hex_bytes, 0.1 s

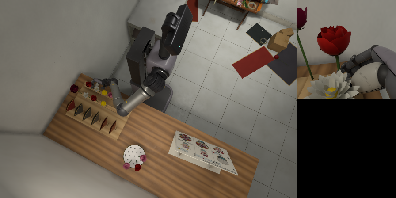R -447 1336 418, -71 53 -47, -62 -14 77, 2, tips 13 31 105, 17 47 105, 3 45 105, -11 45 102. Base. Camera 1427, 1 97 23, 100 -1 0

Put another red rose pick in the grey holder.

8368097DD800800800FFF7F47D78018007ED802800800800800800800800800800
